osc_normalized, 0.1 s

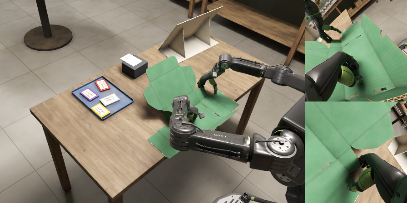R 577 -199 838, -26 -7 -96, 93 23 -27, 71, tips 15 4 125, 21 90 125, 4 89 125, -12 89 122, -28 92 108. L 496 58 819, -1 7 -100, -13 99 7, 28, tips 15 -25 125, 21 -67 125, 4 -69 125, -12 -70 121, -28 -72 109. Base. Camera -56 936 1921, 50 -53 -69, -70 -71 5

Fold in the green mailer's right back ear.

[0.000, 0.000, 0.000, 0.000, 0.000, 0.000, -0.48, 0.000, 0.000, 0.000, 0.000, 0.000, 0.000, 0.000, 0.000, 0.000, 0.000, 0.000, 0.000, 0.000, 0.000, 0.000, 0.000, 0.000, 0.000, 0.000, 0.000, 0.000, 0.29, 0.000, 0.000, 0.000, 0.001, -0.009, 0.001, 0.000, 0.000, 0.000, 0.000, 0.000, 0.000, 0.000, 0.000, 0.000, 0.000, 0.000, 0.000]
